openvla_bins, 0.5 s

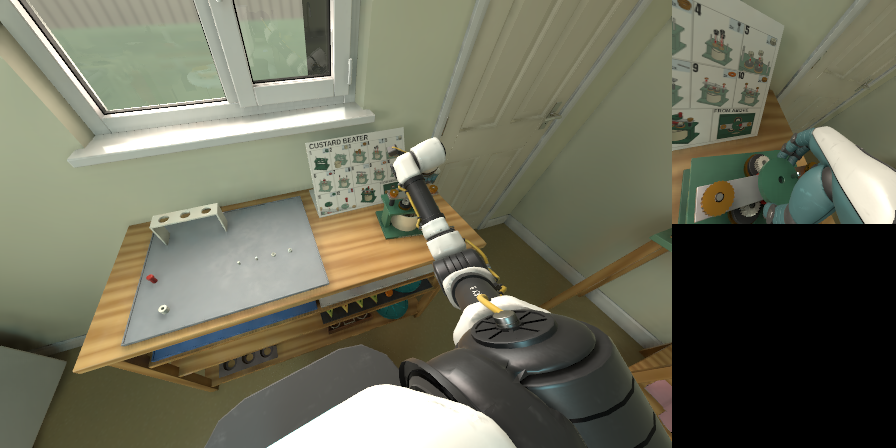R 281 -126 798, 0 66 76, 50 -65 57, 51, tips 15 12 124, 24 78 125, 6 78 125, -10 43 56, -22 42 51. Base. Head -25 48. Camera 1542, 0 -67 -74

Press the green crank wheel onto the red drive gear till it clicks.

128 127 127 128 128 128 148 126 108 130 129 140 129 128 138 130 128 128 128 128 128 128 128 128 128 128 128
